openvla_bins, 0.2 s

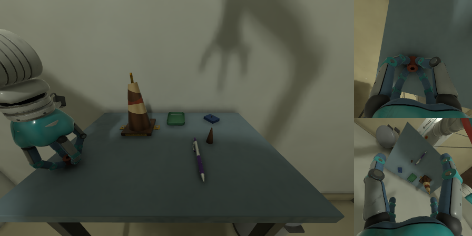R 139 -274 106, 0 88 48, -99 -6 11, 126, tips 0 -73 123, 72 0 123, 0 72 123, -72 0 123. L -259 94 284, -4 82 58, 40 -52 75, 20, tips 0 16 123, 17 0 123, 0 -18 123, -17 0 123. Base. Camera 241, 0 -88 -48

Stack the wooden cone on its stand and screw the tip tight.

128 128 128 128 128 128 255 128 128 128 128 128 128 128 128 128 128 128 128 128 105 115 128 128 128 10 128 128 128 128 128 128 128 128 128 128 128 128 128 128 128
